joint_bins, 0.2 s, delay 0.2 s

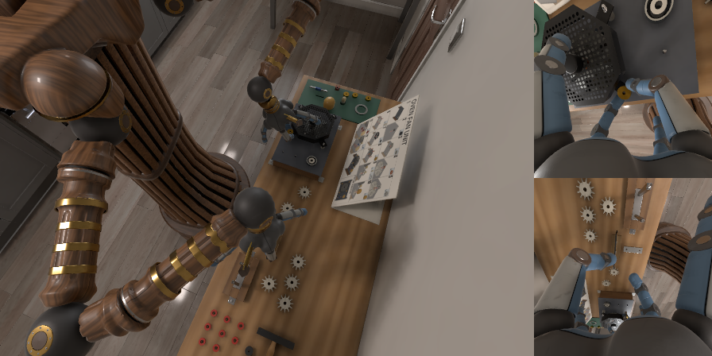R joints 80 85 -84 131 90 -97 -81, 494 -381 1136, 0 0 -100, -67 75 0, 40, tips 0 -30 179, 144 0 159, 0 30 179, -146 0 157. L joints 26 100 -123 138 -127 78 49, 502 101 979, 39 13 -91, 32 -95 0, 18, tips 0 21 179, 116 0 177, -8 -17 177, -116 0 177. Torso joints 422. Base. Camera 563 -538 1938, -10 39 -91, 98 22 -2

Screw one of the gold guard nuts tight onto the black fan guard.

128 128 128 128 128 128 128 53 128 128 128 128 128 128 128 128 128 128 128 128 127 127 129 127 129 129 130 32 128 130 128 128 128 128 128 127 128 128 128 128 128 128 128 128
